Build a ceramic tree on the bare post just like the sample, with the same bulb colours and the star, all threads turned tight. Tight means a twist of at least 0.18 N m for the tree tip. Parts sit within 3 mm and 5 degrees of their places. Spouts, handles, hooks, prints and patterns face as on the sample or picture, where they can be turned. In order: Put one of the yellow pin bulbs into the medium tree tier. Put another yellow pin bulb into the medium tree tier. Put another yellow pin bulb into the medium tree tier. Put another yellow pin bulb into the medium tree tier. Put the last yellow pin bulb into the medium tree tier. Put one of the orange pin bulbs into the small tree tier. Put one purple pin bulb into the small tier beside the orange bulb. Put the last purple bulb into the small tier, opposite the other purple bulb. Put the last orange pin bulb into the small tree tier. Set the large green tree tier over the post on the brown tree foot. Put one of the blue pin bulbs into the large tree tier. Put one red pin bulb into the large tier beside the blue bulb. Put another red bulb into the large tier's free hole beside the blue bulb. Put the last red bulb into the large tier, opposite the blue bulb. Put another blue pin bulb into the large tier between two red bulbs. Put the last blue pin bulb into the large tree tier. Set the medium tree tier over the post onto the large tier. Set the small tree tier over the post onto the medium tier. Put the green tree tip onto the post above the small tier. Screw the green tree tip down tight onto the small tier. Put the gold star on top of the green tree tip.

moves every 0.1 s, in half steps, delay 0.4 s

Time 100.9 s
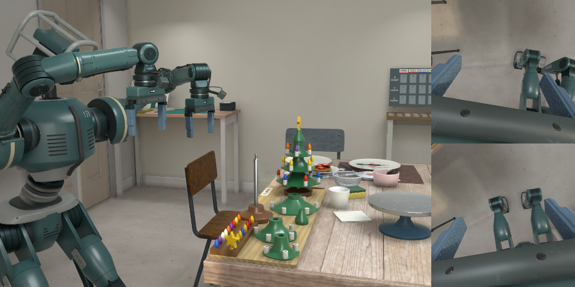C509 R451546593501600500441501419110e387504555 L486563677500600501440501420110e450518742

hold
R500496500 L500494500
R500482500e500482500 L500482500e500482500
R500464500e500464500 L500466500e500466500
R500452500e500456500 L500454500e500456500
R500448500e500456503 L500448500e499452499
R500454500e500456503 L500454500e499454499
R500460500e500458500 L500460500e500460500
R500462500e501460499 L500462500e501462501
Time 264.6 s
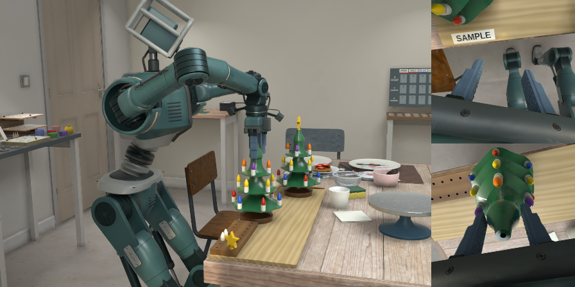C509 R531573631501600501521499598048e483500575 L538585695500600500436500423055e539522769

R500500500501400499500
R500502500500398500500
R500500500500398500500e504510501
R500500500500398500500
R500500500500398500500
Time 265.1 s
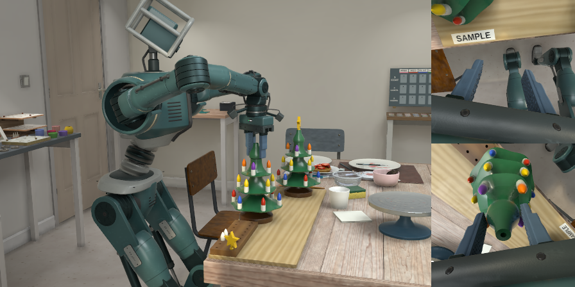C509 R531573631501600501432500573048e484506573 L538585695500600500436500423055e539522769

R500500500500398500500
R500500500500398500500
R500500500501398499500e501508499
R500500500501398499500
R500500500499398499500
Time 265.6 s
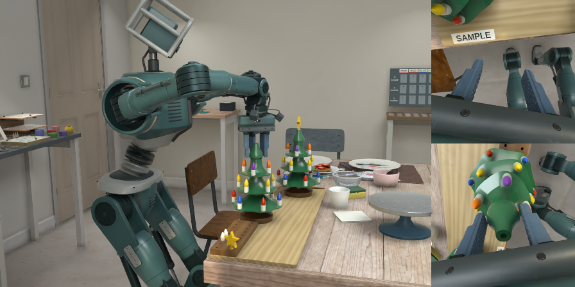C509 R531573631501600501401501485048e485510572 L538585695500600500436500423055e539522769

R500500500499406499500
R499500501500442500500
R500502500500480500500
hold
R500500500500500500493
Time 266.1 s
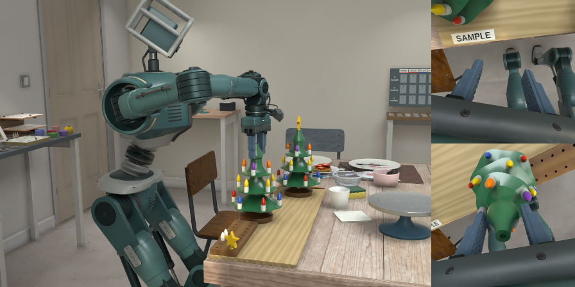C509 R531573631501600501456501410048e485514571 L538585695500600500436500423055e539522769

hold
R500498500500500500493
hold
hold
R500498500500500500493
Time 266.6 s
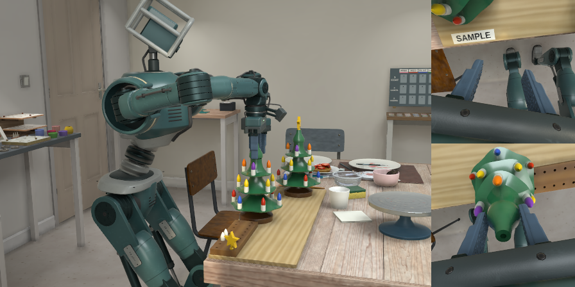C509 R531573631501600501473501404042e485515571 L538585695500600500436500423055e539522769

R500498500500500500504
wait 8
R500498500500544500500
R500498500500586500500e499484504
R500500500500600500500
R500502500501602501500
R500502500501602501500
R500502500501602501500e497486503
R500504500501602501500
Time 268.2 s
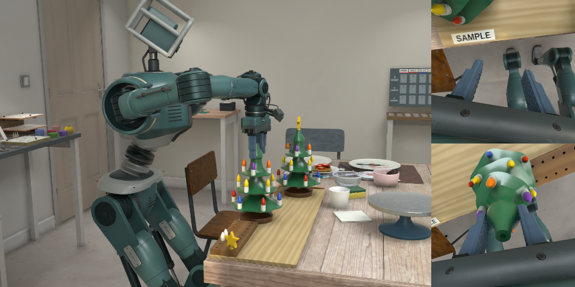C509 R531573631501600501444501417041e485513571 L538585695500600500436500423055e539522769

R500504500501602501500
R500504500501602501500e497482506
R500504500501602501500
R500504500500602503500
R500504500500602503500
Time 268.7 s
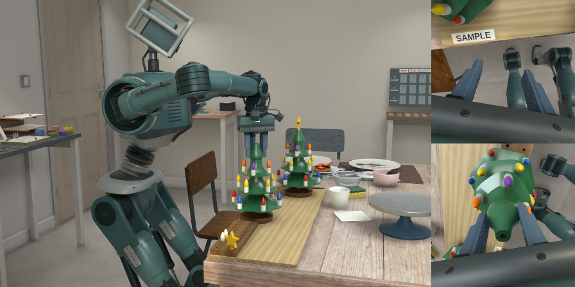C509 R531573631501600501400501500041e485510572 L538585695500600500436500423055e539522769

R500504500501602501500
R500504500501602501500
R500504500501602501500e497484506
R500504500501602501500
R500504500501602501500
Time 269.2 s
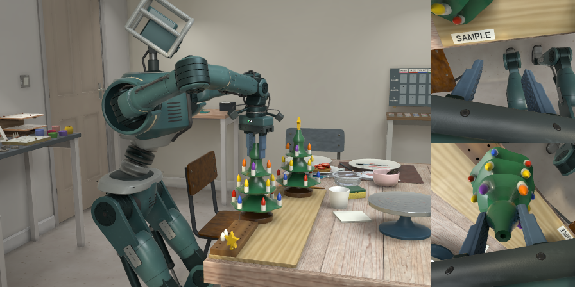C509 R531573631501600501443500582041e484505573 L538585695500600500436500423055e539522769

R500504500501602501500e498480509
R500504500501602501500
R500504500501602501500
R501504499503602500500
R501502499503602500500
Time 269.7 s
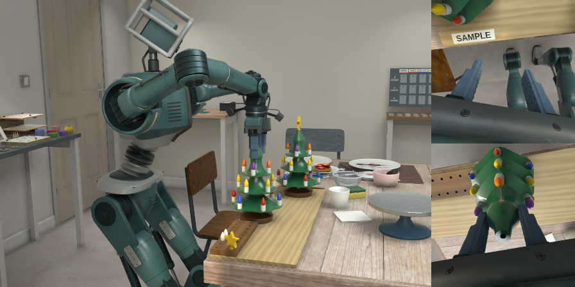C509 R531573631502600500535499594041e483501575 L538585695500600500436500423055e539522769

R500502500501602501500e494474516
R500500500500602500500
R500500500500602500500
R501498499500596500500
R501498499500560500500
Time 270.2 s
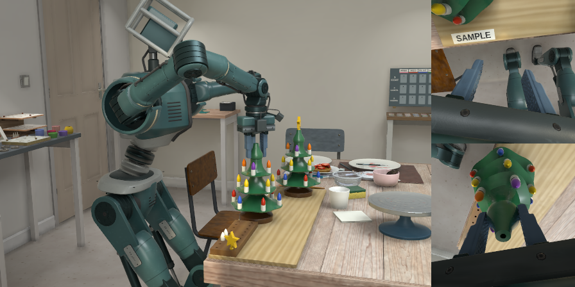C509 R531573631501600500597499524041e483495578 L538585695500600500436500423055e539522769

hold
hold
R500498500500500500500
hold
R500498500500500500510
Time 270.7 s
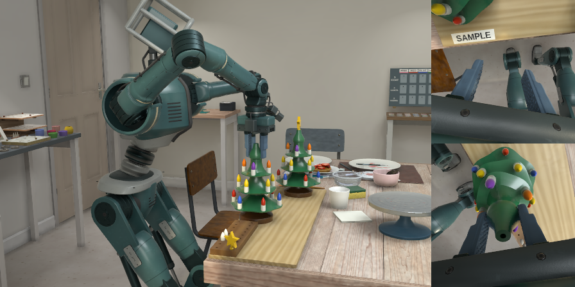C509 R531573631501600501583499444041e481489582 L538585695500600500436500423055e539523769

R500498500500500500507
hold
hold
R500500500500492500500
R500500500500456500500
R500500500500418500500
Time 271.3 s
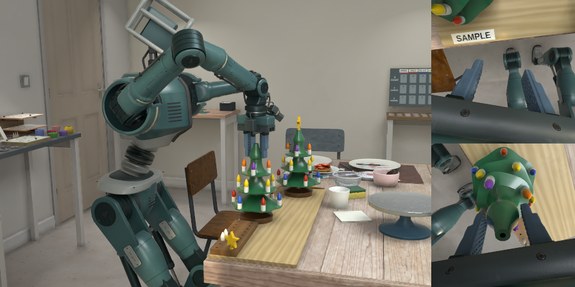C509 R531573631501600501582499443048e481489583 L538585695500600500436500423055e539523769

R500502500500402500500
R500502500500400500500
R500500500500398500500
R500500500500398500500
R500500500501398499500e502516489
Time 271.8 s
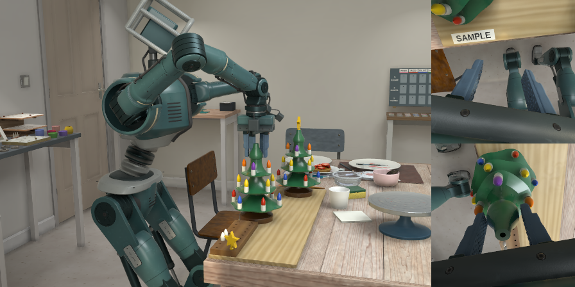C509 R531573631501600501598499481048e482491581 L538585695500600500436500423055e539523769

R500500500501398499500
R500500500500398500500
R500500500499398499500
R500500500500398500500
R500500500500398500500
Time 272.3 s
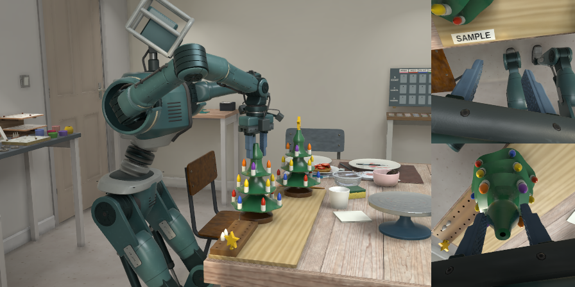C509 R531573631501600501571498570048e483498576 L538585695500600500436500423055e539522769

R500500500501398499500e500514494
R500500500501398499500
R500500500500398500500
R500500500500398500500
R500502500500400500500e503510497
